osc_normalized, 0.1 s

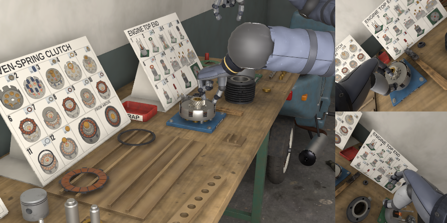R 552 -247 293, 0 0 -100, 100 -3 0, 54, tips 15 12 125, 24 81 126, 6 82 125, -10 40 66, -22 39 59. L 539 28 88, 14 -9 -99, -97 21 -16, 12, tips 16 -27 124, 16 -63 126, 7 -45 63, -10 -43 56, -22 -42 51. Base. Camera 221 1205 532, 33 -87 -37, -93 -36 0

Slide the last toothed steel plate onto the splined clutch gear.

[0.000, 0.000, 0.000, 0.000, 0.000, 0.000, -0.13, 0.000, 0.000, 0.000, 0.000, 0.000, 0.000, 0.000, 0.000, 0.000, 0.000, 0.000, 0.000, 0.000, 0.000, 0.000, 0.000, 0.000, 0.000, 0.000, 0.000, 0.000, 0.54, 0.000, 0.025, 0.000, 0.001, -0.034, 0.000, 0.000, 0.002, 0.020, 0.001, 0.003, 0.015, -0.004, 0.004, 0.012, 0.000, 0.000, 0.000]
